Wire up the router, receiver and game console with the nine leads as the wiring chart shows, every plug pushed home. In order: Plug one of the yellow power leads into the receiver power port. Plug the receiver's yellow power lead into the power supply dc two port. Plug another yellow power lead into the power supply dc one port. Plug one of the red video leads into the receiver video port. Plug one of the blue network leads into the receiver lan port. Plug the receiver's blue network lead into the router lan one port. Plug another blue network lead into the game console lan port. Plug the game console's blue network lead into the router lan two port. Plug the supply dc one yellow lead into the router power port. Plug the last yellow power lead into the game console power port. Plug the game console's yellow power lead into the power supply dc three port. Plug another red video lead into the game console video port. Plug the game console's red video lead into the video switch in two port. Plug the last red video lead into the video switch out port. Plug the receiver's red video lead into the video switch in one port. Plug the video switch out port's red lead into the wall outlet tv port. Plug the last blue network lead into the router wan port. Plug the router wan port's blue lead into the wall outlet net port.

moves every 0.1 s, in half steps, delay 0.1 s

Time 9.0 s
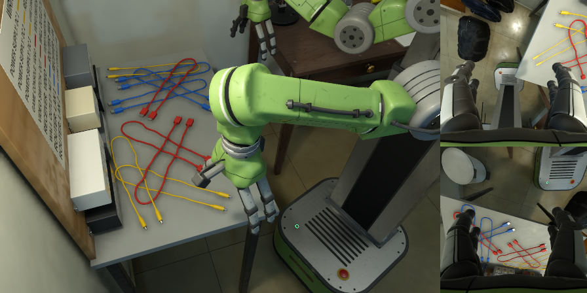C551 R526659480500600500560500420126t518426647i518574647m482574647r482426647e587621438 L509643334500600500440500580126t518574647i518426647m482426647r482574647e583595348

R503498501 L503498501
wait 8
L509500499500498500500t500499500i500501500m500501500r500499500
Rt500506500i500494500m500494500r500506500 L528508498500492500500t500494500i500506500m500506500r500494500
Rt500512500i500489500m500489500r500511500 L550516496500484500500t500488500i500512500m500512500r500488500
Rt500511500i500489500m500489500r500511500 L569522495500476500500t500489500i500511500m500511500r500489500
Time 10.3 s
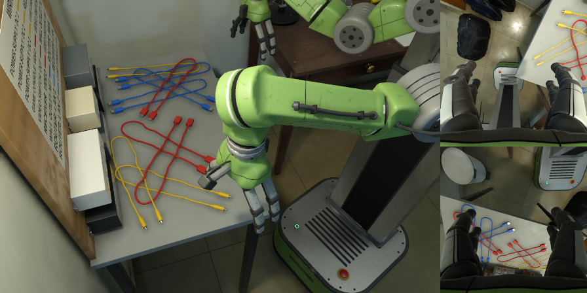C551 R526659480500600500560500420124t518430647i518570647m482570647r482430647e587621438 L512645334500600500437500578123t518570647i518430647m482430647r482570647e585597348

Rt500509499i500490499m500490499r500510499 L579524496500472500500t500491500i500511500m500511500r500489500
Rt500506500i500489500m500489500r500511500 L589530496500470500500t500494500i500511500m500511500r500489500
Rt500505500i500489500m500489500r500511500 L596534496500468500500t500495500i500511500m500511500r500489500
Rt500505500i500488500m500488500r500512500 L602536495502464499500t500495500i500511500m500511500r500489500
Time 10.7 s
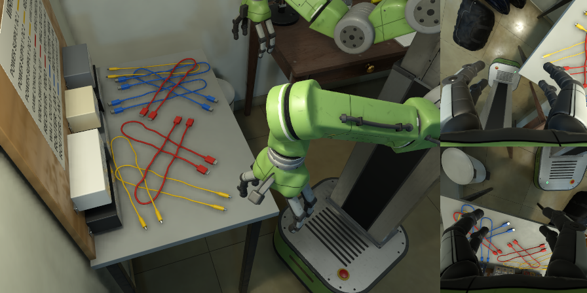C551 R527659480500600500560500420095t518443647i518554647m482554647r482446647e587621438 L532651333499600500420499560094t518557647i518447647m482447647r482553647e605609350

Rt500507500i500489498m500489498r500511498 L605536492501462497500t500493500i500511500m500511500r500489500
Rt500508500i500489493m500489493r500511493 L609540495501462497500t500492500i500511500m500511500r500489500
Rt500508500i500488487m500488487r500512487 L612540495501460497500t500492500i500511500m500511500r500489500
Rt500509497i500488486m500488486r500512486 L614540494501460497500t500491500i500512500m500512500r500488500
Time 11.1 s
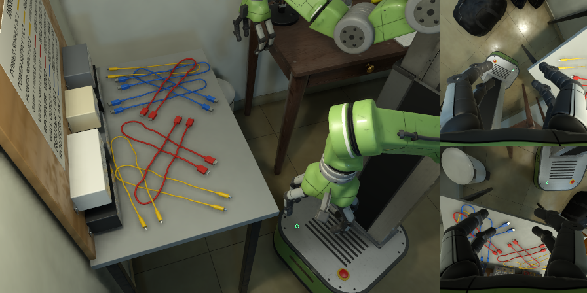C551 R527659480500600500560500420069t518452647i518538640m482538640r482462640e586621438 L555659332499600500406499535072t518548647i518460647m482460647r482540647e627618353

Rt500509493i500489491m500489491r500511491 L614542494501460497500t500491500i500512500m500512500r500488500
Rt500509490i500490496m500490496r500510496 L612542495501462497500t500492500i500512500m500512500r500488500
Rt500511487i500490499m500490499r500510499 L608540496501462497500t500489500i500513500m500513500r500487500
Rt500511491i500494500m500494500r500506500 L602538495499464498500t500488500i500511500m500511500r500489500
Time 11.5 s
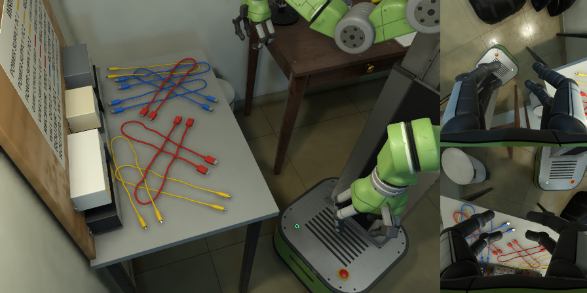C551 R527659480500600500560500420047t518463638i518526631m482526631r482474631e586621438 L576667331499600500401499510049t518538647i518473647m482473647r482527647e643623358

R502500499t500508495i500495500m500495500r500505500 L598536495499466498500t500488500i500506500m500506500r500494500
Rt500506499i500495500m500495500r500505500 L590534498501468497500t500487500i500504500m500504500r500496500
Rt500505500 L583530498501470497500t500494498i500509497m500509497r500491497
Rt500506500 L572526496501474497500t500481492i500529486m500529486r500471486
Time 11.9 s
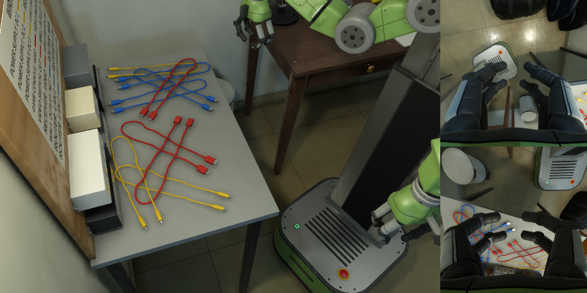C551 R527659480500600500560500420029t518474631i518519631m482519631r482481631e587621438 L596674330499600500401499485025t518522647i518481647m482481647r482519647e660626367

Rt500507500 L558522497500480500500t500498499i500502499m500501499r500498499
L533514500500488500500t500488497i500512495m500512495r500488495
Rt500504498i500493497m500493497r500507497 Lt500505504i500484507m500489505r500512505
Rt500501500i500501500m500501500r500499500 Lt500505503i500488505r500511504
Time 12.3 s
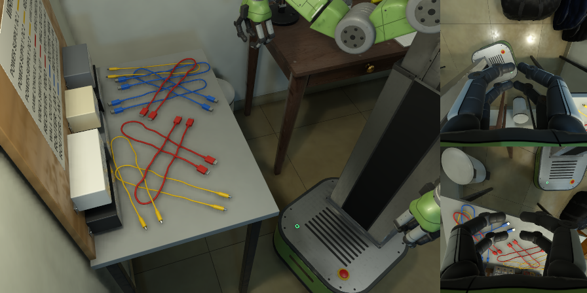C551 R527659480500600500560500420018t518482631i518516630m482516630r482484630e587621438 L606678330499600500404499472000t518511644i518495642m482493643r482507643e667627375

Ri500502500m500502500r500498500
Ri500503501m500503501r500497501 Lm500495501
Li500498500 B504493498
B510481495
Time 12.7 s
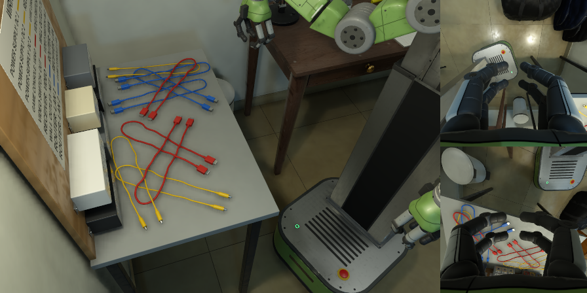C551 R527659480500600500560500420019t518482631i518517630m482517630r482483630e587621438 L606678330499600500404499472019t518518647i518483647m482483647r482517647e667627375

Rt500500499 B516468491
B521457488
L487498506 B525450487
B527447486
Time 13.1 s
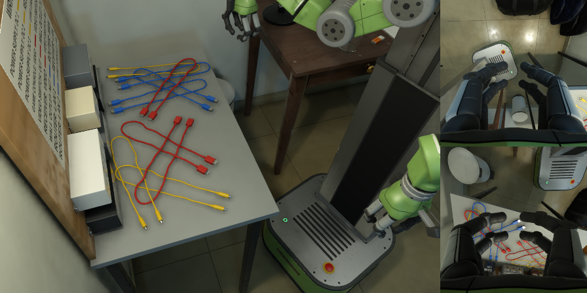C551 R515659490500600500557500418019t518482630i518517630m482517630r482483630e575621446 L589678338499600500403499475020t518518647i518482647m482482647r482518647e654627380

B526449486
B523454487
B518463490
B512475493
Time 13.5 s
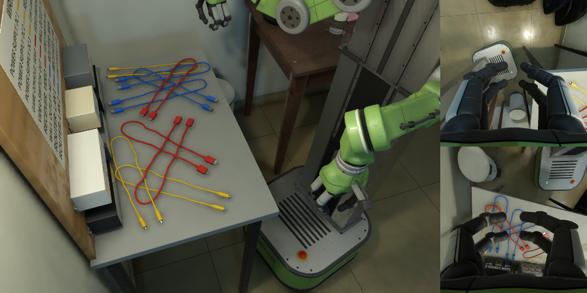C551 R494660507501600500554499416019t518482630i518517630m482517630r482483630e554621459 L563678351500600500402500479020t518518647i518482647m482482647r482518647e630626391

B506488497
hold
hold
hold
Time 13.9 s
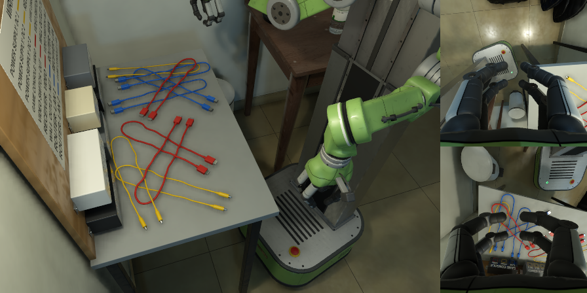C551 R492659510500600500553500415019t518482630i518517630m482517630r482483630e549621463 L559678354500600500402500480020t518518647i518482647m482482647r482518647e623626395

hold
hold
hold
hold
